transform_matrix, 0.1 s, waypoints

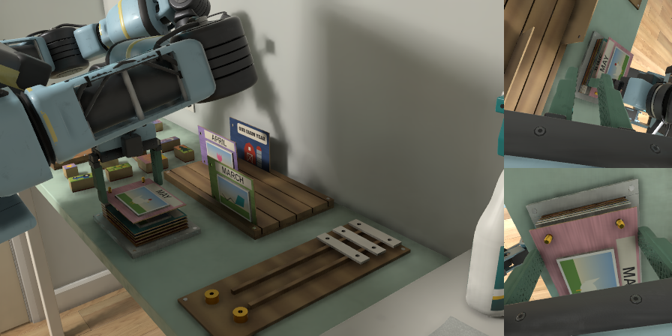R 378 57 847, 1 1 -100, 100 2 1, 103. L 549 79 993, -32 -55 -77, -87 -16 47, 24. Base. Camera 40 -853 1278, 52 76 -39, 81 -58 -5
right matrix: -0.016 1.000 0.006 0.378 1.000 0.016 0.009 0.057 0.009 0.006 -1.000 0.847; gripper: 0.103
left matrix: 0.382 -0.868 -0.317 0.549 -0.817 -0.157 -0.555 0.079 0.432 0.471 -0.769 0.993; gripper: 0.024
base: 0.000 0.000 0.000

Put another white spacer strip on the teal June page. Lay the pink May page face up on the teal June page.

right matrix: -0.016 1.000 0.019 0.378 1.000 0.016 0.001 0.057 0.001 0.019 -1.000 0.836; gripper: 0.098
left matrix: 0.385 -0.864 -0.325 0.549 -0.815 -0.153 -0.559 0.079 0.433 0.480 -0.763 0.993
